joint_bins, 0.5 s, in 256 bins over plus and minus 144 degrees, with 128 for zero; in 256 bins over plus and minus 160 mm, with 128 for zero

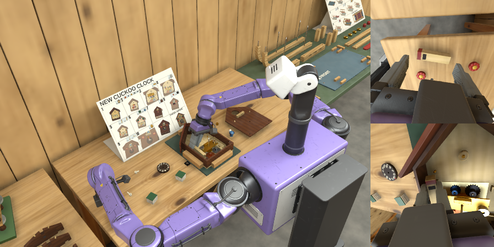R joints 98 15 74 82 90 67 -145, 527 65 907, 3 36 -93, 14 -92 -36, 19. L joints 111 95 67 100 -59 -107 123, 413 535 904, 0 1 -100, 99 -12 0, 94. Torso joints 720. Base. Camera -460 726 2031, 65 -41 -64, -57 -82 -5

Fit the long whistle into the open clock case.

128 128 128 128 128 128 128 0 128 128 128 128 128 128 128 255 128 128 128 128
